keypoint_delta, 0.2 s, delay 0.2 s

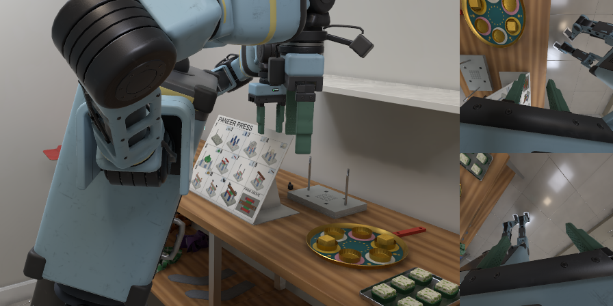R 102 161 722, 0 100 0, 0 0 -100, 110. L 111 273 1301, 0 100 1, -93 1 -38, 42. Base. Camera 603, 0 25 97, 100 -2 0

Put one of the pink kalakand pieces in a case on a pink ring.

R500500501 L500500500 B497535511
